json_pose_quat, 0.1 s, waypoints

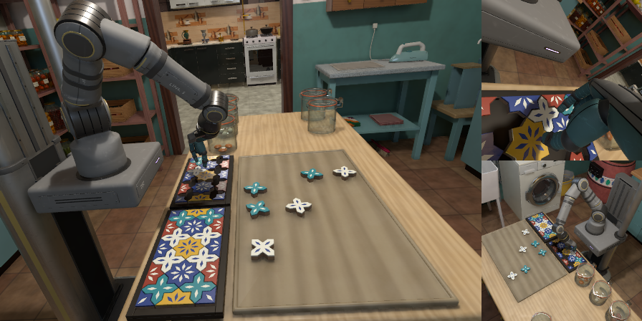R 329 54 843, 0 0 -100, -63 78 1, 22, tips 12 15 104, 13 63 106, 6 37 62. Base. Camera 491 -727 1223, -4 90 -44, 100 1 -8
{"arm": {"position": [0.329, 0.054, 0.843], "rotation": [0.001, 0.333, -0.943, -0.003], "gripper": 0.022, "thumb": [0.012, 0.015, 0.104], "index": [0.013, 0.063, 0.106], "middle": [0.006, 0.037, 0.062]}, "base": [0.000, 0.000, 0.000]}

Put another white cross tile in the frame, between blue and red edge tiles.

{"arm": {"position": [0.389, 0.005, 0.853], "rotation": [0.000, 0.174, -0.985, -0.003], "gripper": 0.023, "thumb": [0.013, 0.015, 0.104], "middle": [0.006, 0.037, 0.063]}, "base": [0.000, 0.001, 0.000]}
